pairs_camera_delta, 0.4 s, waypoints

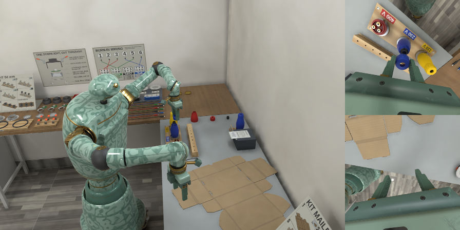R 32 320 1181, 7 87 50, 47 41 -78, 66. L 21 11 1744, 7 87 50, -43 -42 80, 35. Base. Camera 1045, -6 -87 -49

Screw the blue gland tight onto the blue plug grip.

R: position x=+0 y=+1 z=+0 | L: position x=-4 y=+6 z=+5 rotation rx=-0.2 ry=-2.4 rz=-0.9 grip=-35 | base forward=+0 left=+0 turn_left=+0.0
